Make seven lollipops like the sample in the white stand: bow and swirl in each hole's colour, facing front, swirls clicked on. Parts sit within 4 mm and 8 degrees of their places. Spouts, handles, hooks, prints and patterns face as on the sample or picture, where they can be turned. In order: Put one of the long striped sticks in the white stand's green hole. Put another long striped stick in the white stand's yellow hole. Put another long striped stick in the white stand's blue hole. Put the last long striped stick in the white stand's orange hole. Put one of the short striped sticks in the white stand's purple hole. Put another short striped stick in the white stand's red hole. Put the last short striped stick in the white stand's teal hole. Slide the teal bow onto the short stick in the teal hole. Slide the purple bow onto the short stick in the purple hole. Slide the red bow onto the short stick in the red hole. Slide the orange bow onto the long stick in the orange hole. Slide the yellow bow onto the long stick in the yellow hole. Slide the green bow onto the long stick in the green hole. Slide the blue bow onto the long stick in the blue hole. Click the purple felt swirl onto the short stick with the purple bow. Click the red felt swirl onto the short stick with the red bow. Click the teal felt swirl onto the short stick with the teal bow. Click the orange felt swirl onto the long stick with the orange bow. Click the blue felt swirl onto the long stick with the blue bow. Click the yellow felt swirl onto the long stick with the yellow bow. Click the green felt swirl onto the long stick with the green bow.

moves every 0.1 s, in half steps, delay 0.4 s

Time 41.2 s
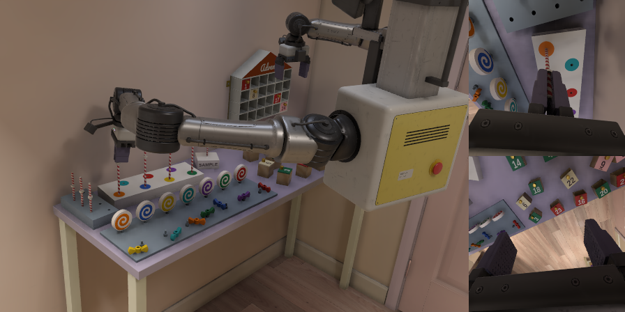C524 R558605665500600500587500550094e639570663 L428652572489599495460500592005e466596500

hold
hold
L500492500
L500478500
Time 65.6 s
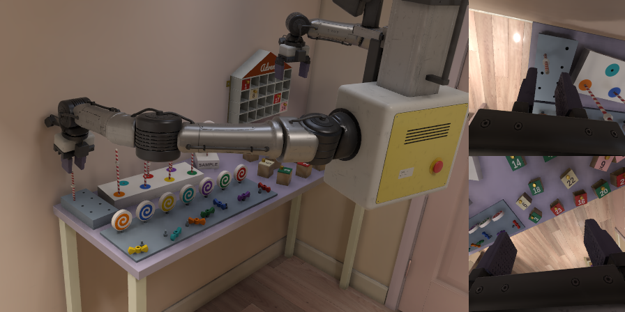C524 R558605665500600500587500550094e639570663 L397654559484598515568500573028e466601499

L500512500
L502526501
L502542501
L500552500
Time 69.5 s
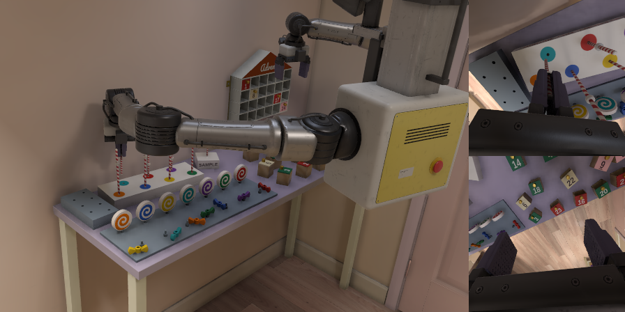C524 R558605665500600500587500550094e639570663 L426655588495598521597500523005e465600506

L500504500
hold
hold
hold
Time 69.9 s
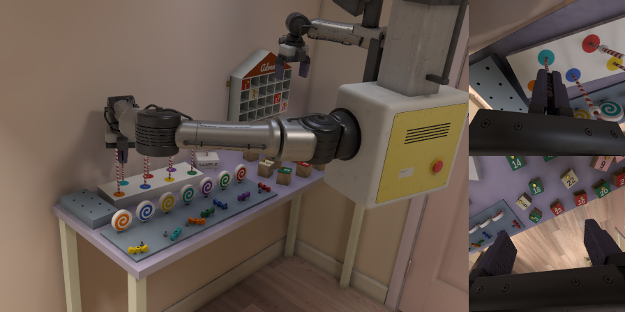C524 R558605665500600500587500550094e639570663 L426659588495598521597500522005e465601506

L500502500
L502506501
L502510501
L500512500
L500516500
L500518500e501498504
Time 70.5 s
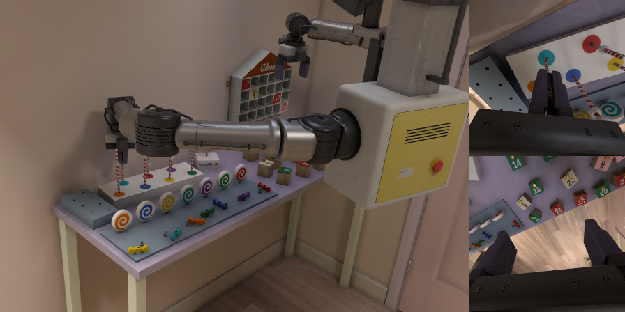C524 R558605665500600500587500550094e639570663 L426660588495598521597500523005e465601506

L500524500502500501500
L501524498
L501520498
L500510500501500498500
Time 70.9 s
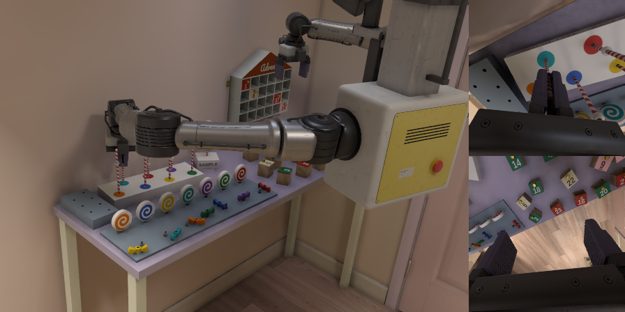C524 R558605665500600500587500550094e639570663 L426663588495598521597500523005e465602507

hold
hold
L500500500
hold
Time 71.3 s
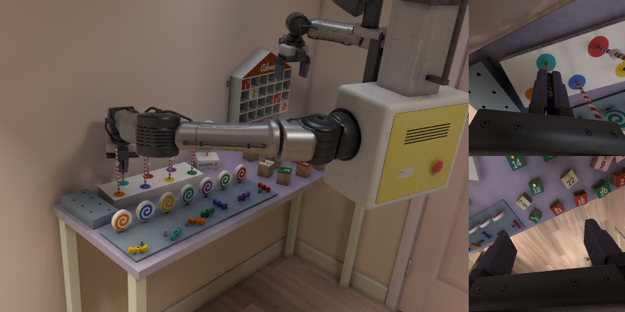C524 R558605665500600500587500550094e639570663 L426667588495597522597500522005e465603507

L500500500500500500523
hold
hold
hold
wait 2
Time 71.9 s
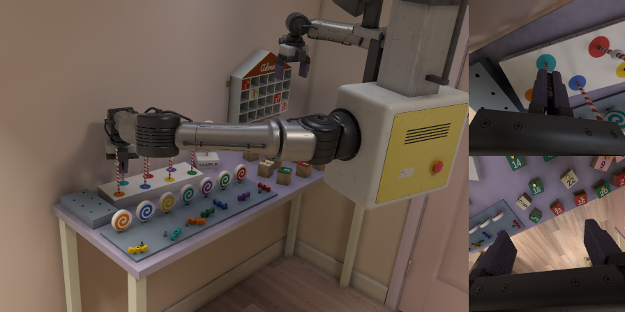C524 R558605665500600500587500550094e639570663 L426667588496597522597499523005e465603507

L500498500
L500488500
L500472500
L500456500
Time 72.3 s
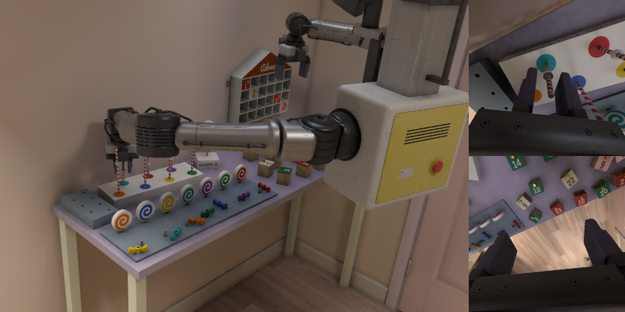C524 R558605665500600500587500550094e639570663 L426667588496597522597499523028e465603507

L500446500
L498450499
L498456499
L500444500
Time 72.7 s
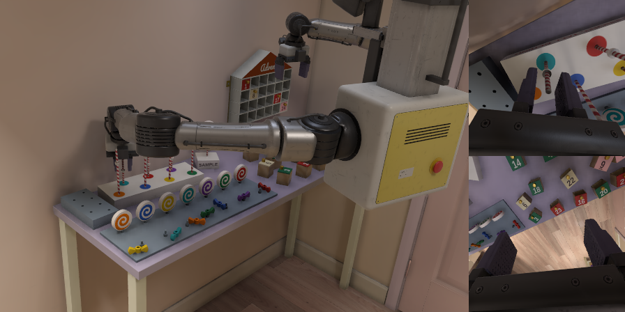C524 R558605665500600500587500550094e639570663 L426663588496597522597499523028e465602506

L500424500e504476495
L500416500
L500420500
L500450500
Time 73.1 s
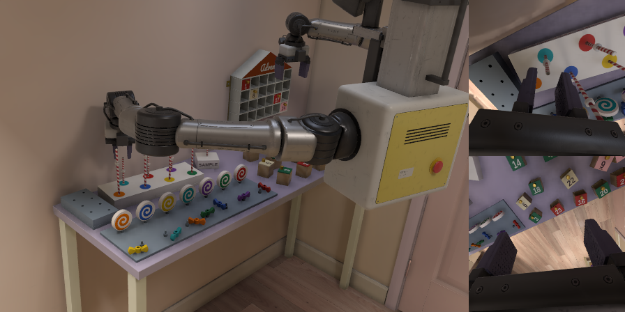C524 R558605665500600500587500550094e639570663 L426652588496597522597499523028e465599505

L500484500
hold
hold
hold
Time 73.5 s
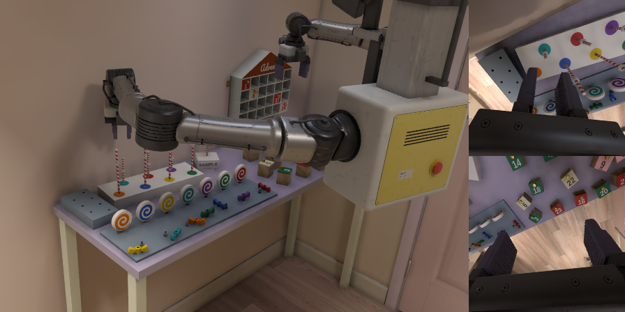C524 R558605665500600500587500550094e639570663 L426635588495597522597499523028e466595505

hold
hold
hold
B498500500
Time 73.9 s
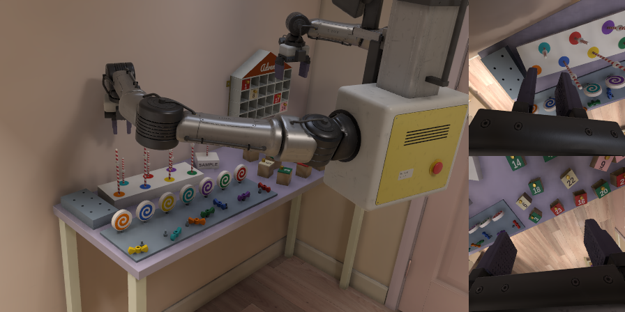C524 R558605665500600500587500550094e639570663 L426635588496597522597499523028e466595505

B490497500
B477492500
B468490501
B469491501
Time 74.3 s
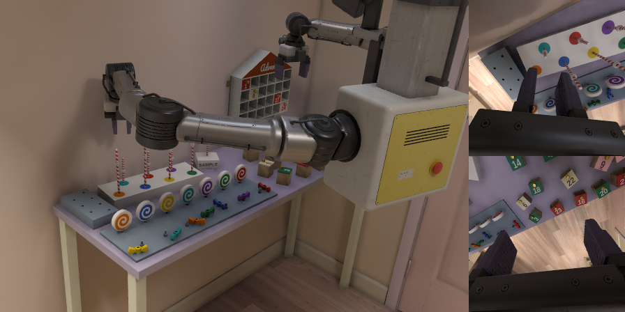C524 R558605665500600500587500550094e639570663 L426635588496597522597499523028e466595504

B482494500
hold
hold
hold
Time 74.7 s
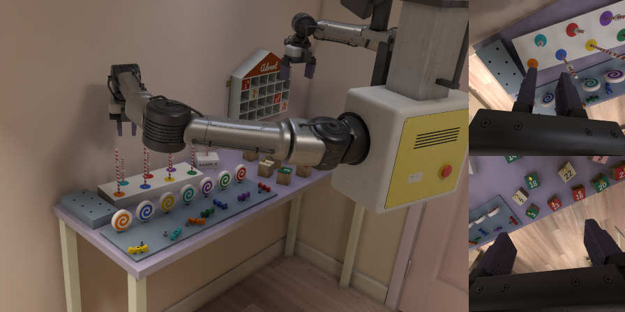C524 R566605658500600500587500550094e648570655 L434635580496597522597499523028e475595496

L501502496
hold
hold
hold
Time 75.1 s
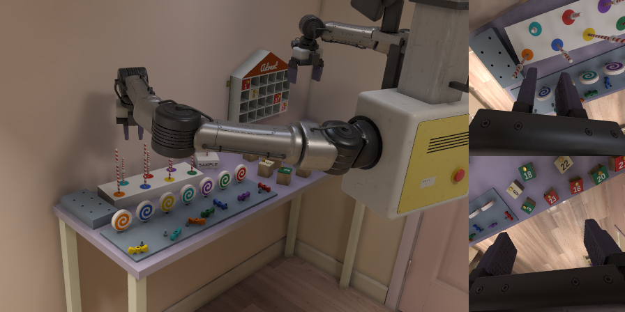C524 R568605656500600500587500550094e649570654 L436634579495597522597500523028e475595496

hold
hold
L506498493500496500536
L513498483499492498500
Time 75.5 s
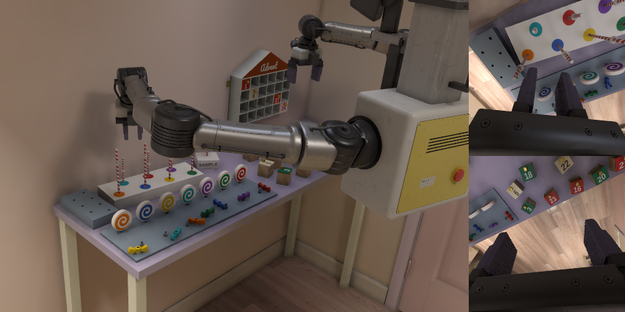C524 R568605656500600500587500550094e649570654 L436635579495597522597499523028e475595496

L524508465497484495500
L536520452495476495500
L546532438494470492500
L550538433494468492500
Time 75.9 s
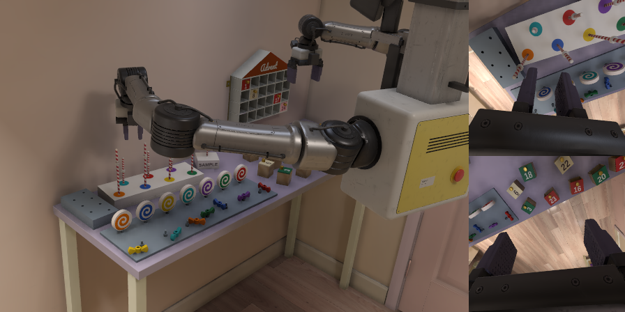C524 R568605656500600500587500550094e649570654 L437634578495597522597499525028e476595494

L550542431492466492500
L552544431492466492500
L552546431493466494500
L550546431493466494500
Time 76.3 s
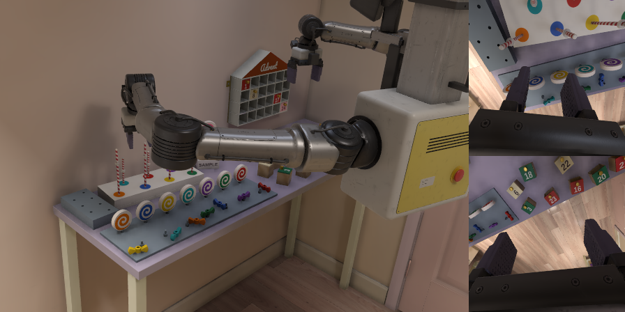C524 R568605656500600500587500550094e649570654 L446639566496598518590496542054e479600481

L550548431491466493500
L549550435491466493500e534528445
L546554438493466496500e531524448
L543558441493466496500e531518455
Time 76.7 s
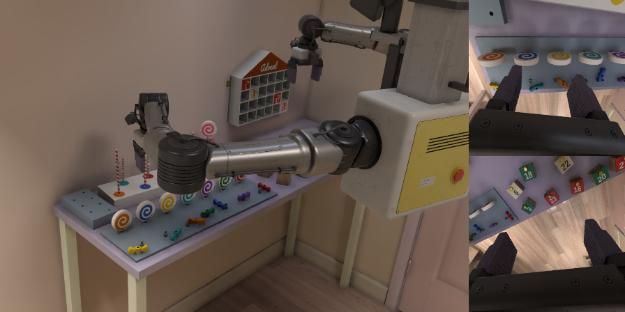C524 R568605656500600500587500550094e649570654 L457649552497599512576495564064e485606467

L538566446493466496500e527512464
L533566457492468498500e520508472
L523560471494474498500e513510485
L513548485496482499500e503504497
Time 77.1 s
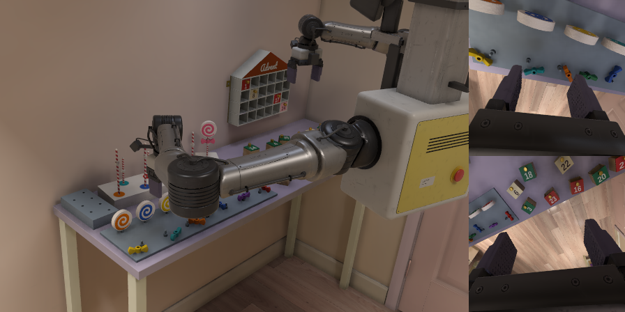C524 R568605656500600500587500550094e649570654 L468661538498600506557496582064e492611455

L504530495
L501514498
hold
hold
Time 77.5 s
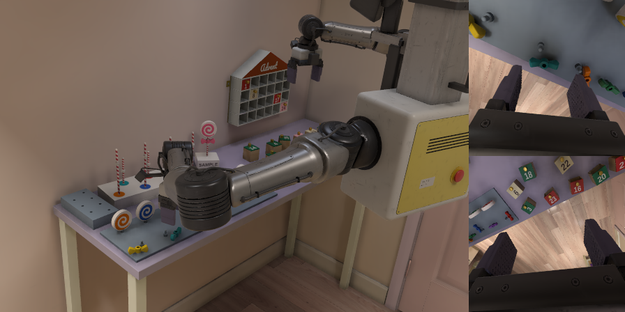C524 R568605656500600500587500550094e649570654 L474674530499600501537499593064e495612452

hold
L498508501
L498518499
L498530499
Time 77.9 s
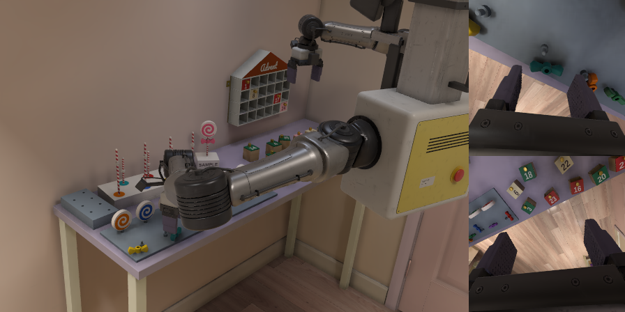C524 R568605656500600500587500550094e649570654 L475677529500600500536500593064e494612452

L500540500
L500534500
L500522500
L500510500
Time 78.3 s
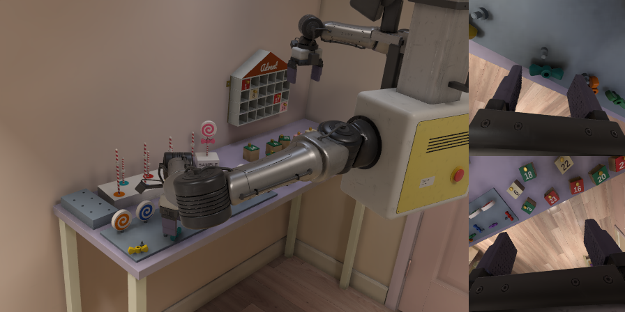C524 R568605656500600500587500550094e649570654 L474681529500600500536500593064e494611453

hold
hold
L500500500500500500484
hold
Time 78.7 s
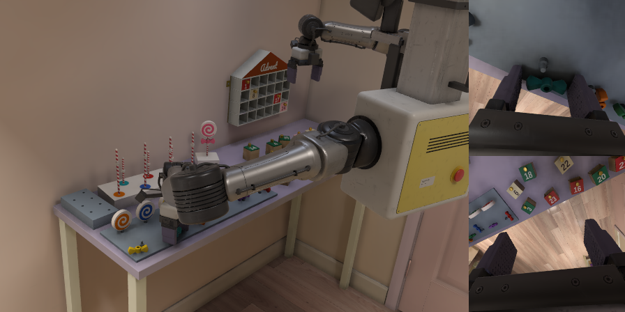C524 R568605656500600500587500550094e649570654 L474686529500600500536500593064e492611455

hold
hold
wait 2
L500496500
L500490500500500500496
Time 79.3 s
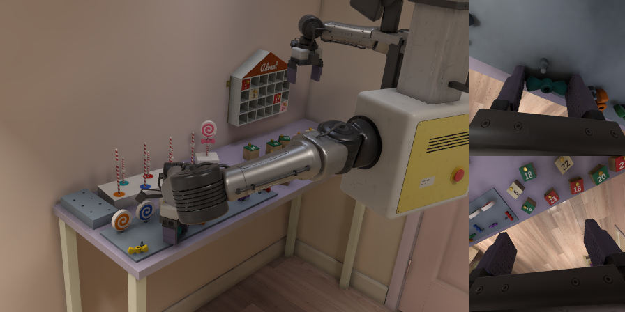C524 R568605656500600500587500550094e649570654 L474686529500600500536500593051e492611455

L500478500
L500466500
L493456509500502500500
L481450524500506500500
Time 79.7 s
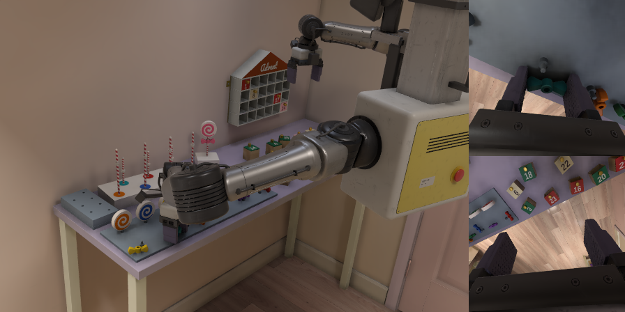C524 R568605656500600500587500550094e649570654 L474685529500600500536500593051e492611454

L468446541500508500500
L458442553500508500500
L454438562500510500500
L451438563500512500500
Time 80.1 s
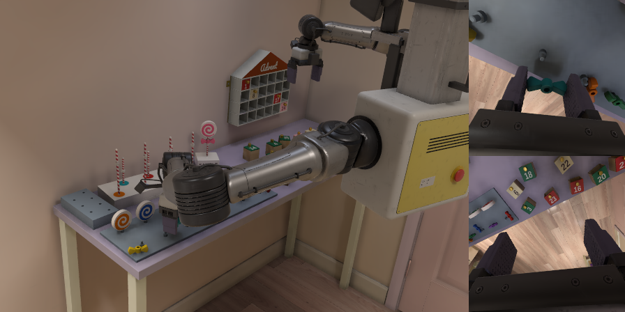C524 R568605656500600500587500550094e649570654 L472676531500600500538500593051e492610454

L451440565500512500500
L451442565500512500500
L451442565500512500500
L449442565499512502500e476468570
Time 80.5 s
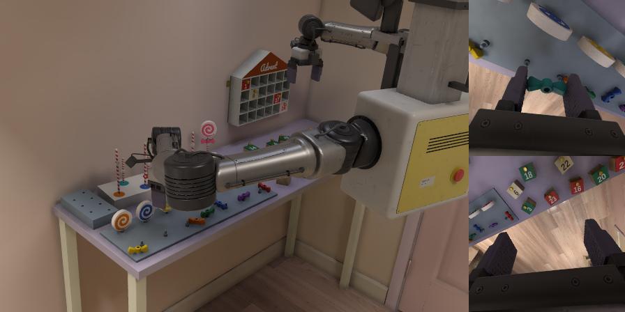C524 R568605656500600500587500550094e649570654 L462663544500600500545500589051e485607466

L449444565499512502500e479466575
L448446567502512501500e483466576
L448452569502512501500e485470583
L445454570499514502500e490470589
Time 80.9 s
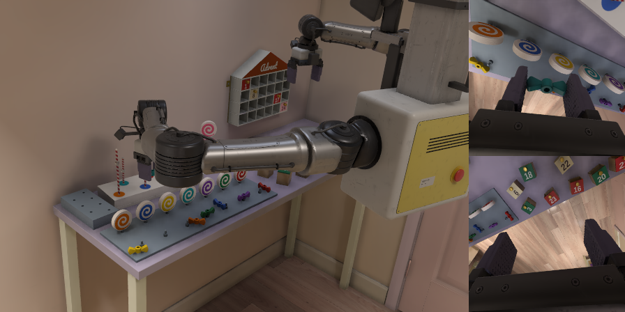C524 R568605656500600500587500550094e649570654 L451650558500600500553500585051e479601481

L444468574499516502500e494474598
L441484577501520502500e501478602
L447514570499520502500e503498601
L458550555499520502500e504518584
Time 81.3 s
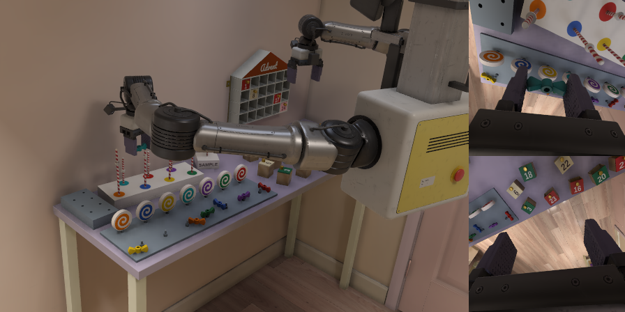C524 R568605656500600500587500550094e649570654 L439639572500600500561500579051e475594499

L472572534499516502500e503528555
L486572515501512502500e499532527
L495556505e500520506
L498534499500502500500e499514504
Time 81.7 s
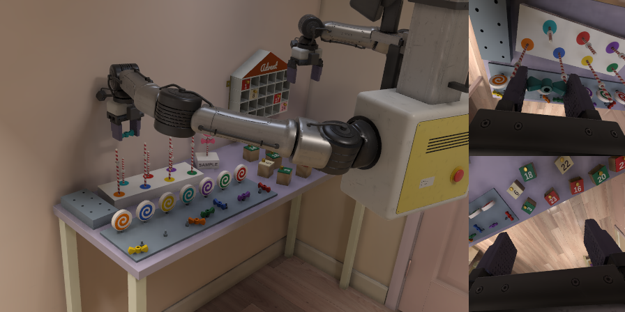C524 R568605656500600500587500550094e649570654 L428641587500600500572500570051e475593520

L500516500e499508502
L500508500
hold
hold
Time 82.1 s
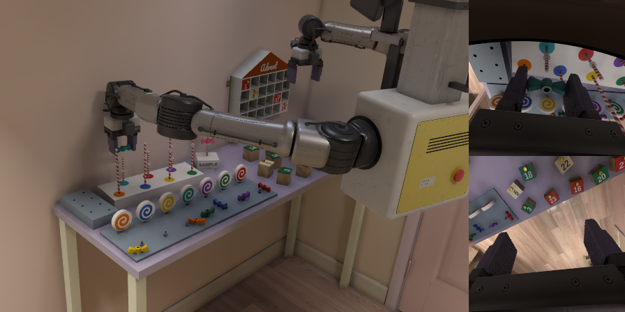C524 R568605656500600500587500550094e649570654 L426653589499600501576500566051e475598524

hold
L500510500
L500520500
L500522500
L500518500
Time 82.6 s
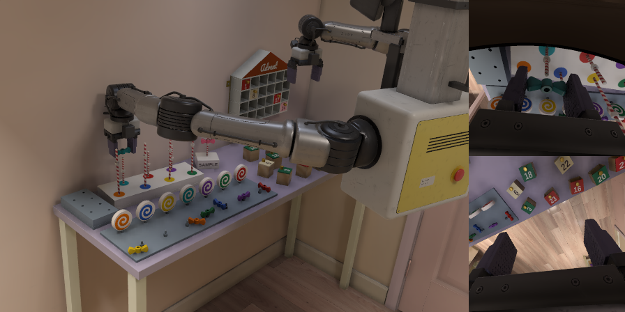C524 R568605656500600500587500550094e649570654 L426654589499600500576500565051e475598524

L500518500
L500524500
L500536500
L499544502502500501500
